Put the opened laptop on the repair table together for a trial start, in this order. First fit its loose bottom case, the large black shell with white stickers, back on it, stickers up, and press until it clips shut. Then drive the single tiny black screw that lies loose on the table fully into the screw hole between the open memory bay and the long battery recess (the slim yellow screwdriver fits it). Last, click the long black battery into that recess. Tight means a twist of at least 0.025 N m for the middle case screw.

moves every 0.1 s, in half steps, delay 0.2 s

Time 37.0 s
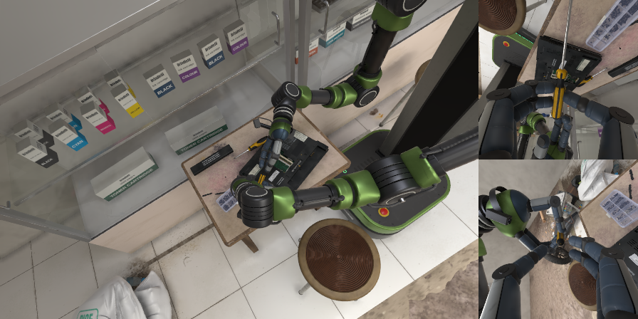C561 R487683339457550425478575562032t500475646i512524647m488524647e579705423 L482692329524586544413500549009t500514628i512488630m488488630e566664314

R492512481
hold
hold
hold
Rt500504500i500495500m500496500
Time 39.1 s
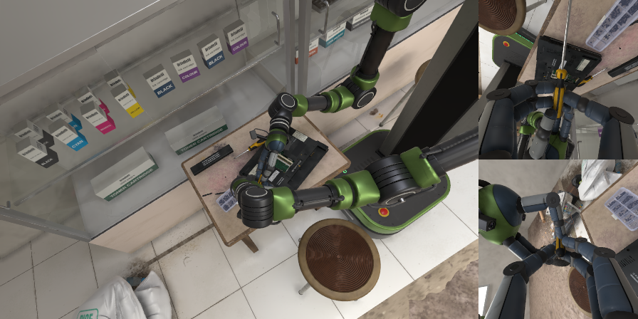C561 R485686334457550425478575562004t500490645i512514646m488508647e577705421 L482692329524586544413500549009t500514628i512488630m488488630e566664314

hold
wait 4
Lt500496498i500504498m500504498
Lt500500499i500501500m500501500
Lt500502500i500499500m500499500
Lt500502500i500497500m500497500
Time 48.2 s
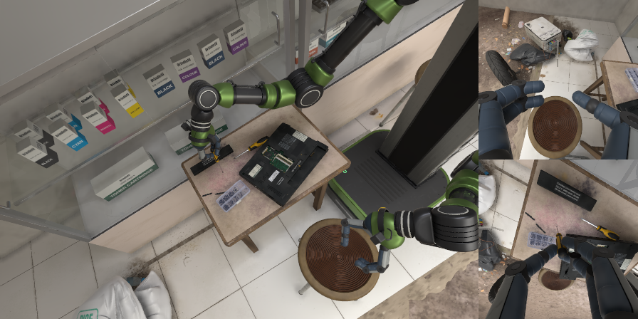C561 R442691363500600500549500587001t500492645i512513646m488506646e526672404 L537686274434564461449500586038t500528629i512473630m488473630e638698328

R608500510502492498500
R619500512504490499500t500510495i500489495m500494497
R627502513504490499500t500512495i500488495m500493497
R632502512504488499500t500513494i500486494m500491496
R632502512504488497500
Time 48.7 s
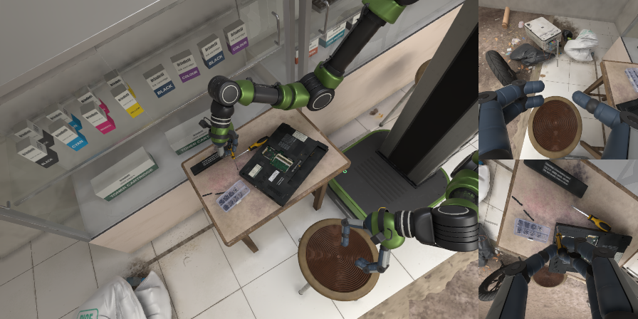C561 R462691364500600502544499590001t500492644i512513646m488506646e539683407 L537686274434564461449500586038t500528629i512473630m488473630e638697328

R632500512504488497500
R631500514504490497500
R631502514504490499500
R625504515502492498500
R617506514502494498500
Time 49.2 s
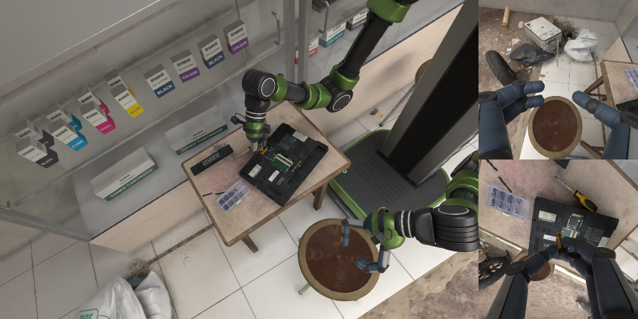C561 R486691366500600504537496593000t500492644i512513646m488506646e552690410 L537686274434564461449500586038t500528629i512473630m488473630e638697327

R603506514
R589506512
R569506509t500511495i500487495m500493497
R552506507t500508497i500490496m500495498
R532504504500500498500
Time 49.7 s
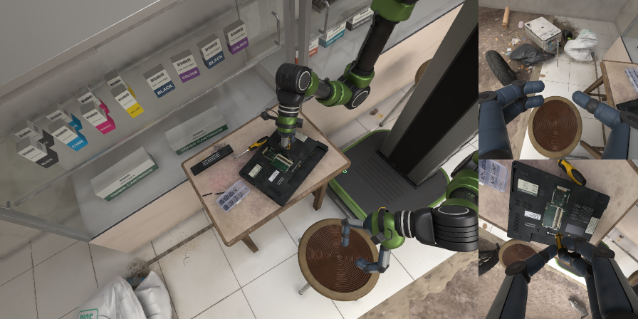C561 R510693369500600505533495594000t500492644i512513646m488506646e570696416 L537686274434564461449499586038t500528629i512473630m488473630e638697327

hold
Rt500509496
hold
hold
L502498502
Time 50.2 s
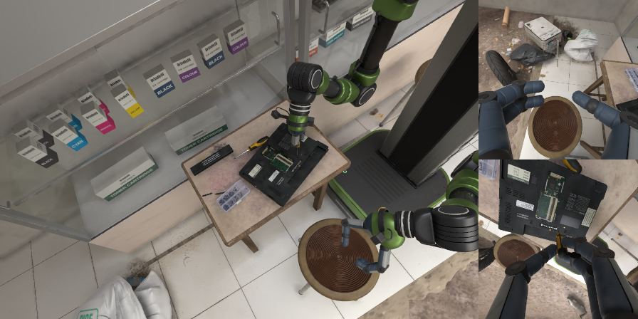C561 R515694370501600506533494594001t500492645i512513646m488506646e573696417 L537686274434564461449499586038t500528629i512473630m488473630e638697327

hold
R502498502
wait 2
R502500502
L502496500
L502494500
Re506492503 L502490500e498490500
L500486502e500486500
Re511482508 L500482502e500480500
Re513482508 L502480502e500480500
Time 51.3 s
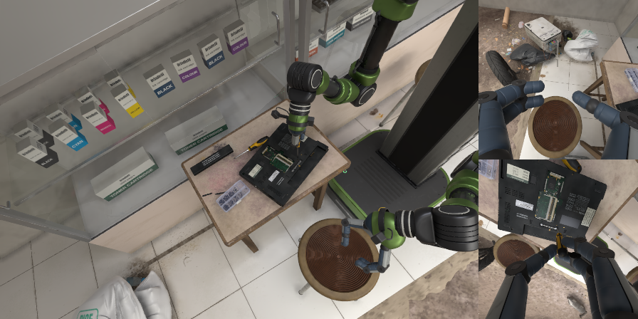C561 R515694370501600506533494594001t500492645i512513646m488506646e573696418 L537686274434564461449499586038t500528629i512473630m488473630e638697327

R500500500e513480508 L502478500e500478500
Re515478510 L502474500e500474500
Re517474510 L502472500e500472500
Re518470513 L502468500e500468500
Re520468513 L502464502e500466500
